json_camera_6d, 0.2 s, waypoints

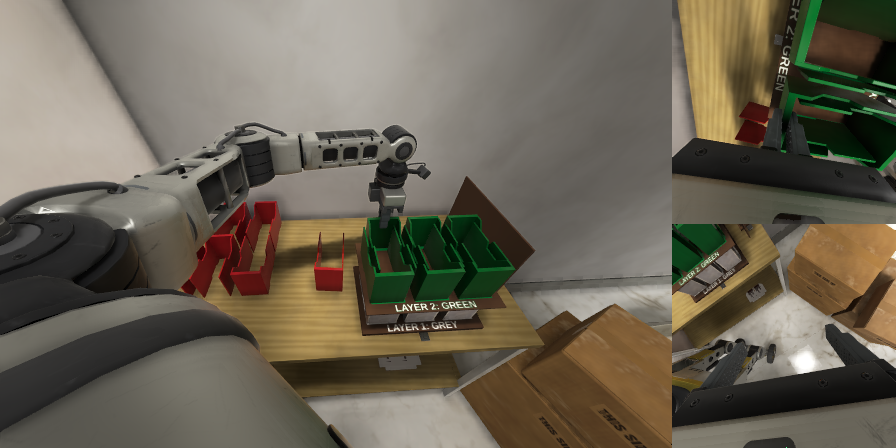R 425 257 65, 11 42 90, 96 20 -21, 110. L 124 -7 593, 0 74 67, 6 67 -74, 8. Base. Head 38 43. Camera 637, 0 -73 -68
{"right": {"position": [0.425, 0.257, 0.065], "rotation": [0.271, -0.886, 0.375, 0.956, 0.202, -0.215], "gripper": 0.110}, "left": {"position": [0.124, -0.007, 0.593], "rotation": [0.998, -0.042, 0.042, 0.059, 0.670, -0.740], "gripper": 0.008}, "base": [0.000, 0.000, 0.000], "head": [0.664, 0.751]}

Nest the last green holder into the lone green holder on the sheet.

{"right": {"position": [0.425, 0.257, 0.065], "rotation": [0.279, -0.884, 0.375, 0.953, 0.207, -0.222], "gripper": 0.110}, "left": {"position": [0.124, -0.002, 0.597], "rotation": [0.998, -0.042, 0.041, 0.059, 0.669, -0.741], "gripper": 0.019}, "base": [0.000, 0.000, -0.001], "head": [0.658, 0.750]}
